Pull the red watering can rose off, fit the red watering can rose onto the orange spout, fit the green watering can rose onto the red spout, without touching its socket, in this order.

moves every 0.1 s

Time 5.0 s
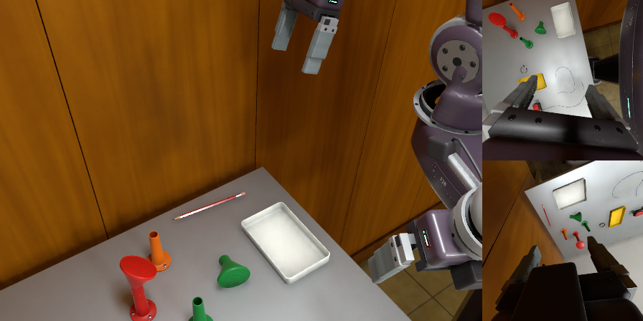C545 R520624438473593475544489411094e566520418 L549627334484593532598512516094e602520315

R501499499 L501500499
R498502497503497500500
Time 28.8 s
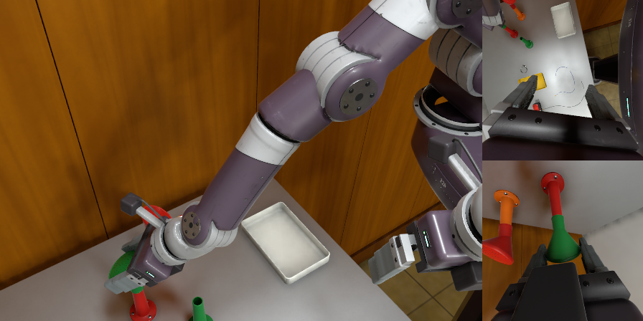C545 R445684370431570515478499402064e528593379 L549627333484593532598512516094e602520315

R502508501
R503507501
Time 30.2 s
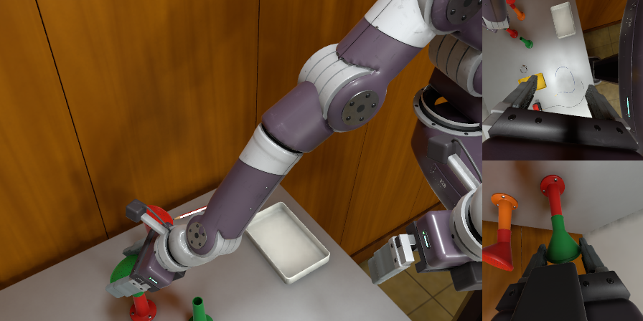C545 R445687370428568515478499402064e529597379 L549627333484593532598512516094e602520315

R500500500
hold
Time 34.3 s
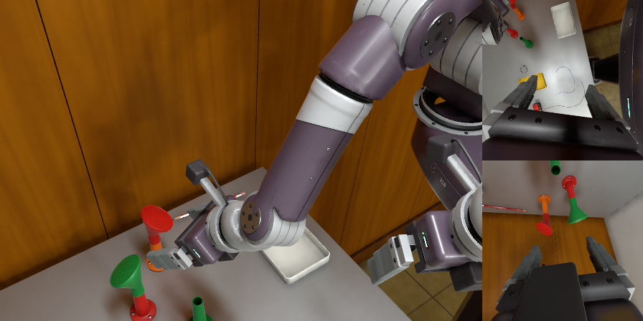C545 R470661370438568539446499416091e541569373 L549627333484593532598512516094e602521315

done
